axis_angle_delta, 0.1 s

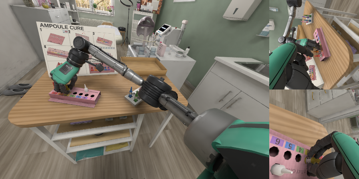R 621 36 872, 33 18 -93, -57 82 -5, 9, tips 14 34 125, 24 59 126, 6 58 125, -10 43 56, -22 42 51. L 540 314 1008, 59 -21 -78, 32 95 -1, 61, tips 15 5 124, 15 -99 126, 6 -44 74, -10 -40 66, -21 -39 60. Base. Head -30 28. Camera 189 -45 1198, 62 -44 -65, -48 -87 12

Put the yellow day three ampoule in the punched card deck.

right position: 0.0 0.0 0.0; gripper: 1.1; thumb: 0.0 -0.1 0.0; index: 0.0 0.1 0.0; middle: 0.0 0.1 0.0; ring: 0.0 0.0 0.0; little: 0.1 -0.1 0.1
left gripper: 6.1; thumb: 0.0 0.1 0.0; index: 0.0 0.0 0.0; middle: 0.0 0.0 -0.1; ring: 0.0 0.0 0.0; little: 0.0 0.0 0.0
base: 0.0 0.0 0.0
